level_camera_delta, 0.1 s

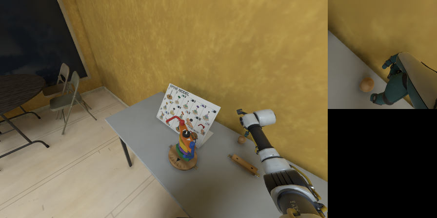R 520 599 534, 0 100 0, 58 0 81, 47, tips 15 4 125, 15 89 125, 6 44 75, -10 40 66, -21 39 60. Base. Camera 722, 0 62 78, 100 0 0

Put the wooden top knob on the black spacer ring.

R500500500500500500526t500487500i506514500m498528544r500500500l500500500 B500500500
